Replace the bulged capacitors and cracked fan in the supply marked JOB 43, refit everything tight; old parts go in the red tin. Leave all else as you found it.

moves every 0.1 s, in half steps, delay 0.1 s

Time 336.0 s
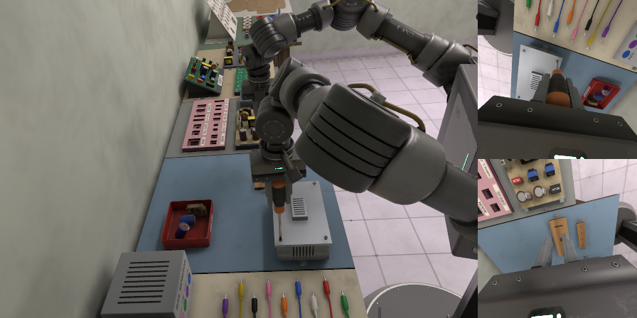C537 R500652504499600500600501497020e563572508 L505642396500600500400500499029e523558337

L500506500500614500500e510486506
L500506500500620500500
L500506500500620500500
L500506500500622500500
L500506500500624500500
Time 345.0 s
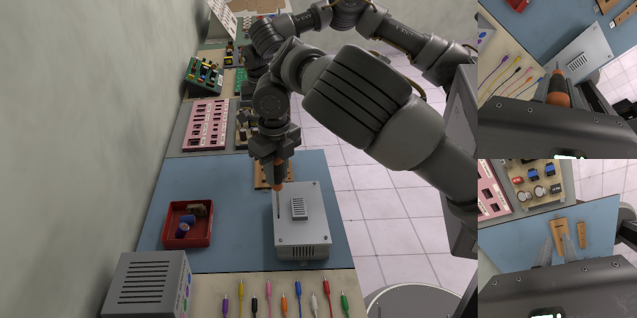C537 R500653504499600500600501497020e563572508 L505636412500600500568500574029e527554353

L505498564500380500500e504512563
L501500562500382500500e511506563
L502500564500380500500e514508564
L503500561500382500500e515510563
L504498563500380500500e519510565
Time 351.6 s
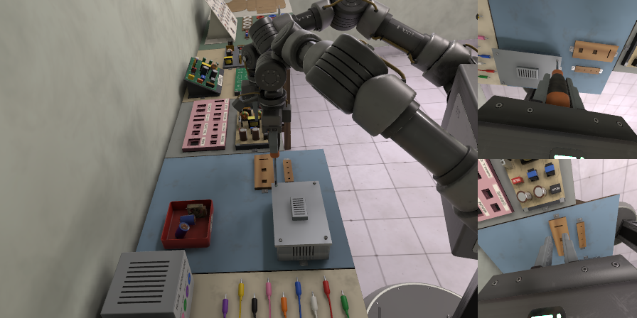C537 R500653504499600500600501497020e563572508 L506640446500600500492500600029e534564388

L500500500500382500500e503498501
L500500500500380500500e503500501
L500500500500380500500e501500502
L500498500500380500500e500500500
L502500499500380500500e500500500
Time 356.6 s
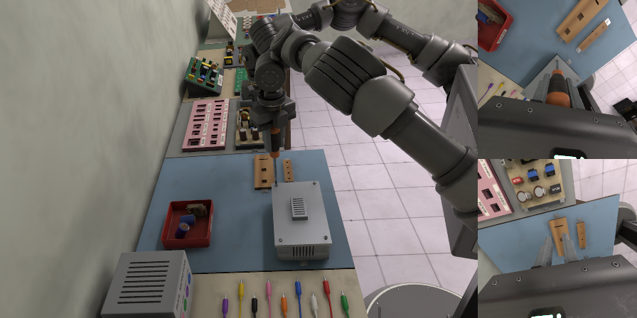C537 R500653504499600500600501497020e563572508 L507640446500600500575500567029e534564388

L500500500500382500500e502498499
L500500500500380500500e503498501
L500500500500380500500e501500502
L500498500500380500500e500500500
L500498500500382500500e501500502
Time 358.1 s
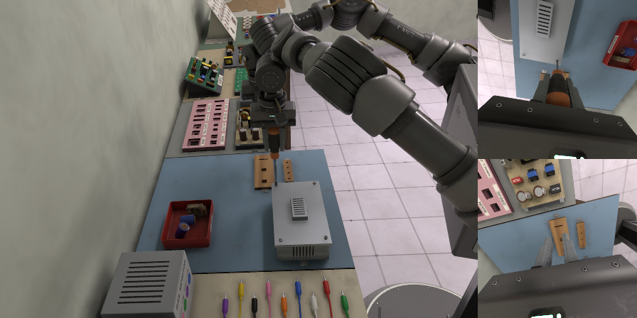C537 R500652504499600500600501497020e563572508 L507641446500600500403500525029e534563388

L500506500500614500500
L500506500500616500500
L501506502500616500500
L501506502500616500500
L501506502500616500500e510492501
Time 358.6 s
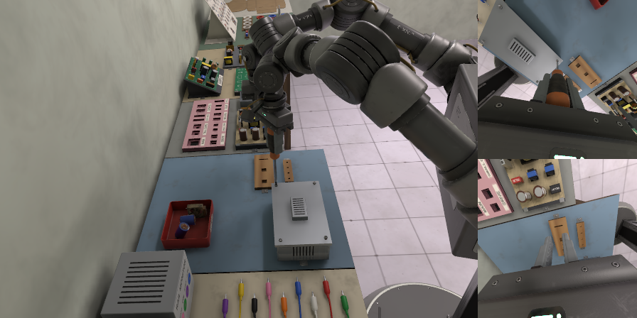C537 R500652504499600500600501497020e563572508 L507641446500600500470500595029e538558388

L500506500500616500500e500500500
L500506500500616500500e499500498
L500506500500616500500e498500497
L500506500500616500500e496502498
L500506500500616500500e496502498
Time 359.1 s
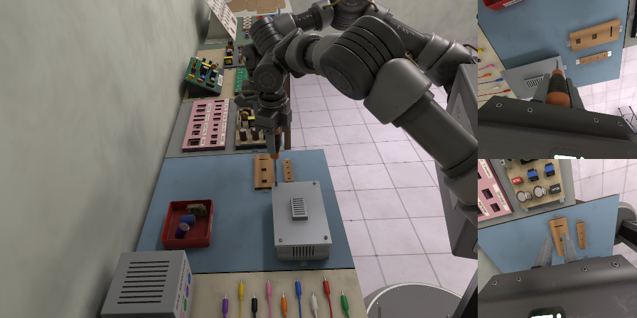C537 R500652504499600500600501497020e563572508 L507641446500600500566500575029e539558388

L500506500500616500500e496502498
L500506500500614500500e498502497
L499506498502616499500e496502498
L499506498502616499500e494504497
L500506500500616500500e497502499
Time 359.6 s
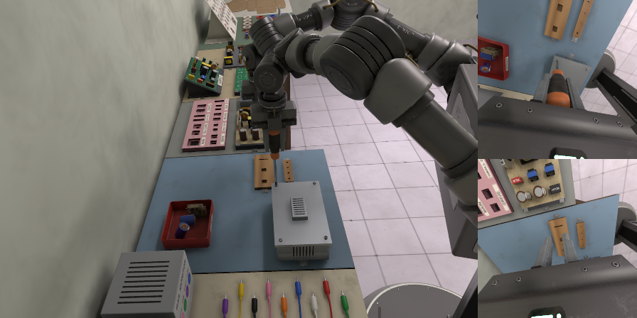C537 R500652504499600500600501497020e563572508 L507641445500600500598500482029e539558387

L500506500500616500500e499502503
L500506500500616500500e499502503
L498506501500616500500
L498506501500616500500
L500506500500616500500
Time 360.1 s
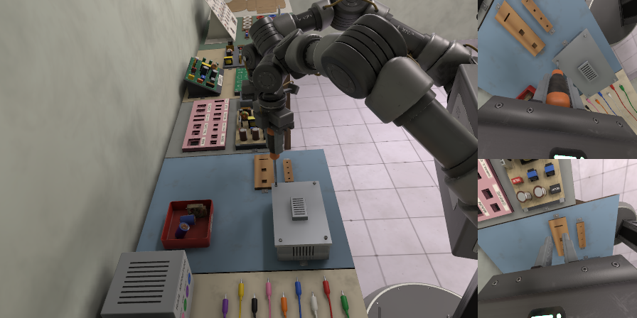C537 R500652504499600500600501497020e563572508 L506642445500600500536500407029e541556388

L501506502500608500500
L500506500498570501500
L500506500498530501500
hold
hold
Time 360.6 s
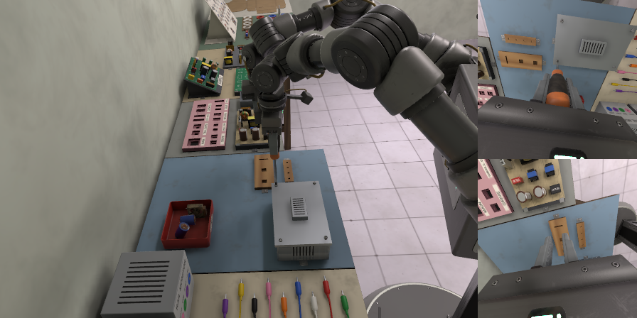C537 R500652504499600500600501497020e563572508 L507642446500600500485500401029e544554389

L500498500
L500492500500494500500
L500490500500454500500e488508495
L500494500500408500500e477516492
L499500498500386500500
L500500500500384500500
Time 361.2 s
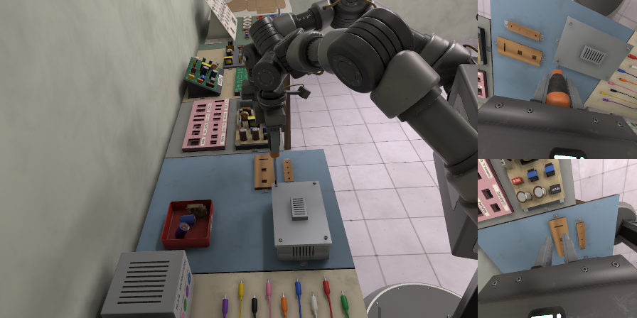C537 R500652504499600500600501497020e563572508 L506640446500600500529500404029e541556388

L502500499500382500500
L502500499500380500500
L500500500500382500500
L502500499500384500500
L502498499500382500500
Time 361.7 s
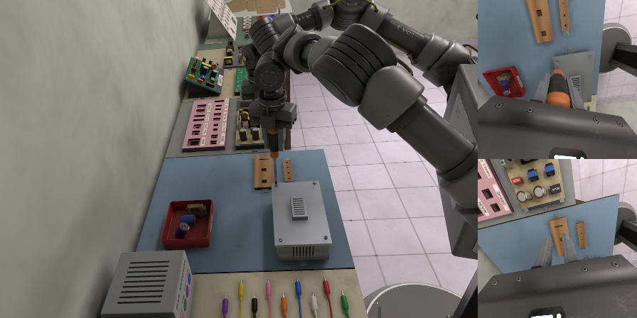C537 R500652504499600500600501497020e563572508 L506640446500600500598500479029e535562388

L500500500500380500500e492512502
L500500500500380500500e499502503
L503500501500382500500e501498502
L503498501500382500500e500500500
L500500500500380500500e500502500
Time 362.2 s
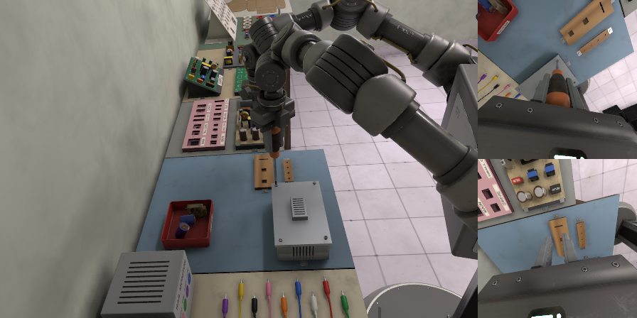C537 R500652504499600500600501497020e563572508 L507640446500600500564500577029e534564388

L500500500500382500500e500502500
L500500500500382500500e500500500
L500498500500382500500e501500502
L500500500500380500500e501500502
L500500500500380500500e501500502
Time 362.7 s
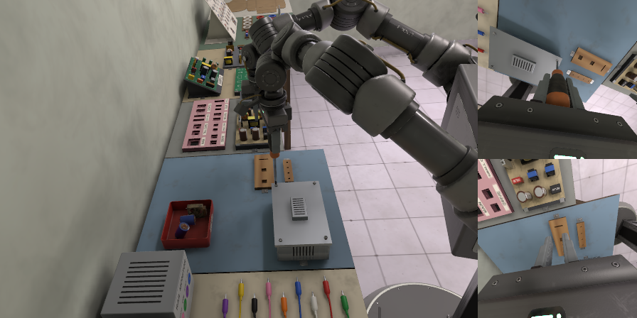C537 R500652504499600500600501497020e563572508 L507640446500600500464500593029e534564388

L499500498500380500500e501498502
L499500498500380500500e502498499
L500500500500388500500
L503504501500428500500
L500510500500480500500
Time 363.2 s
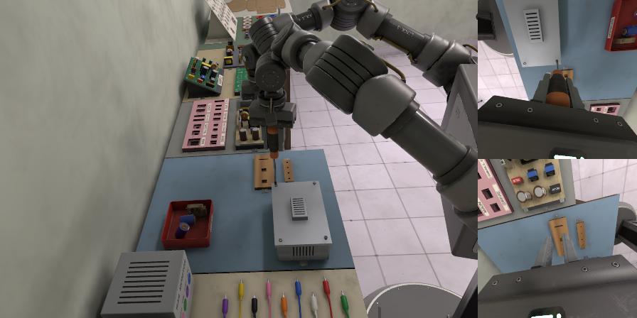C537 R500652504499600500600501497020e563572508 L506641446500600500401500517029e533565388

L500508500500544500500
L500506500500594500500
L500506500500618500500
L500506500500620500500
L500506500500624500500
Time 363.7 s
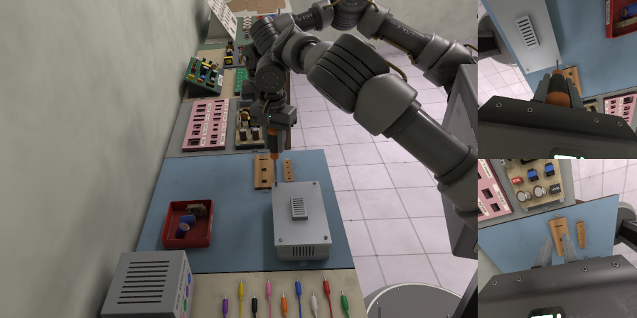C537 R500652504499600500600501497020e563572508 L507642446500600500428500569029e535562388

L500506500500624500500e523474500
L500506500500622500500e519480501
L501506502500624500500e510490501
L501506502498626501500e502500499
L500506500500624500500e497502499
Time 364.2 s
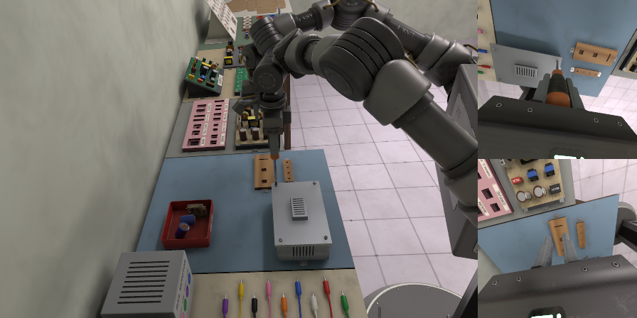C537 R500652504499600500600501497020e563572508 L507642446500600500529500596029e539558388

L499506498502622499500e495502496
L499506498502622499500e498500497
L500506500500622500500e496502498
L500506500500624500500e497502499
L500506500500624500500e497502499
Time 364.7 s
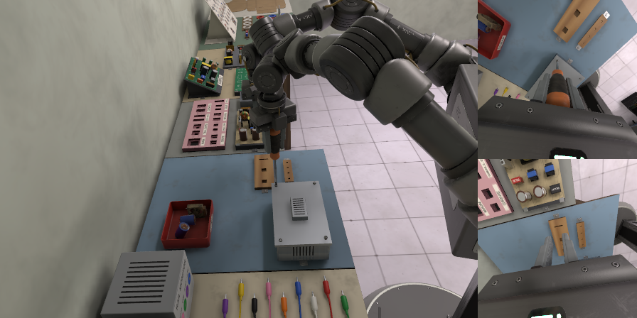C537 R500652504499600500600501497020e563572508 L507642446500600500598500519029e539558388

L500506500500624500500e499502498
L500506500500622500500e497502499
L500506500500624500500e497504499
L500506500500622500500
L498506501499622498500
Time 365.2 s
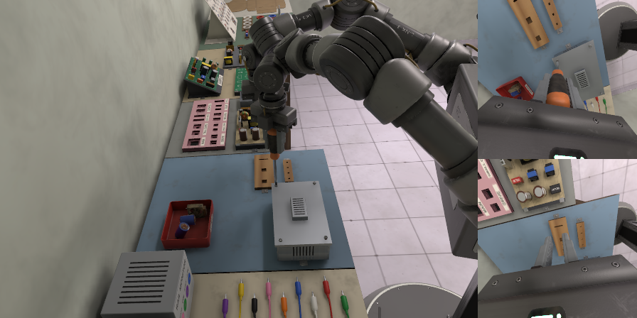C537 R500652504499600500600501497020e563572508 L507642446500600500570500428029e539558388

L498506501499624498500
L500506500500616500500
L500506500500574500500
L500506500500530500500
hold
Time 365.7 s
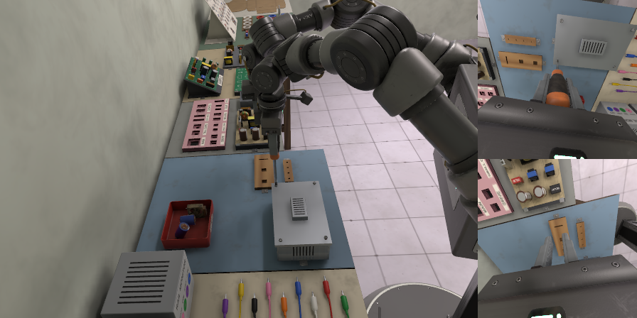C537 R500652504499600500600501497020e563572508 L506642446500600500481500402029e544554389

hold
L500498500
L500492500500494500500
L500490500500454500500e488506495
L502494499500410500500
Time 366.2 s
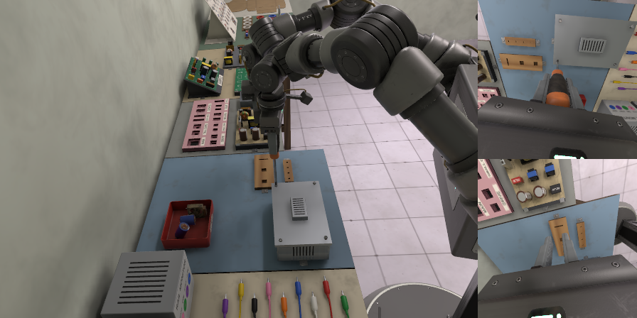C537 R500653504499600500600501497020e563572508 L506641446500600500492500400029e543554389

L502498499500386500500
L502500499500382500500
L500500500500382500500
L500500500500382500500
L500500500500382500500
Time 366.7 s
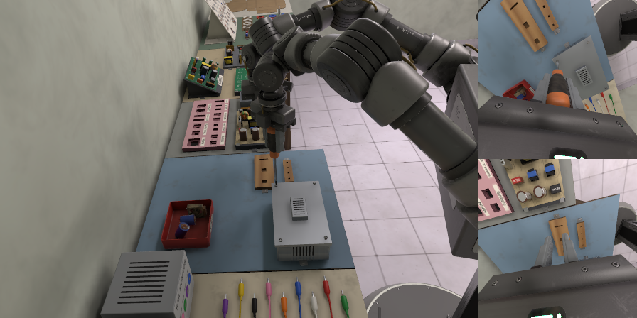C537 R500652504499600500600501497020e563572508 L506641446500600500583500445029e537559387

L502500499500384500500
L502500499500380500500
L502500499499382498500e490516506
L501500502499380498500e499506505
L501500502498382501500e504498502
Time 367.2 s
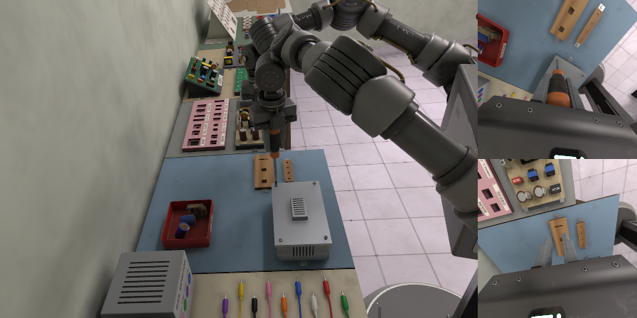C537 R500652504499600500600501497020e563572508 L507641446501600500588499547029e534564388

L500498500499382503500e502498499
L500498500500382500500e502498499
L500500500500382500500e502500499
L500500500500380500500e500500500
L502500499500382500500e499500498
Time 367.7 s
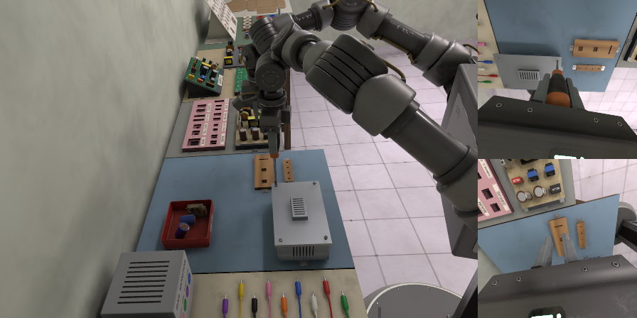C537 R500652504499600500600501497020e563572508 L506641446500600500500500600029e534564388

L500500500500382500500e502500499
L500500500500382500500e503500501
L500498500500382500500e500502500
L500498500500380500500e497504499
L500500500500388500500e497504499
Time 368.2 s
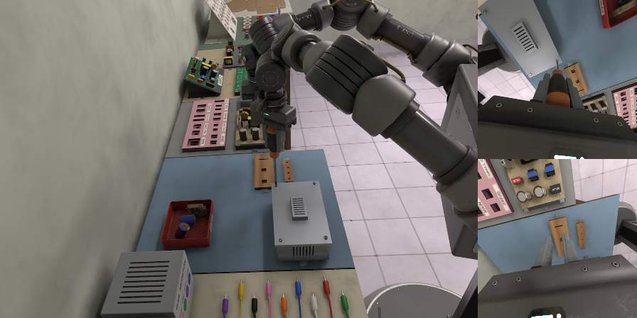C537 R500652504499600500600501497020e563572508 L506641446500600500413500549029e534564388

L500506500500426500500
L500510500500480500500
L500508500500544500500
L500506500500592500500
L500506500500616500500
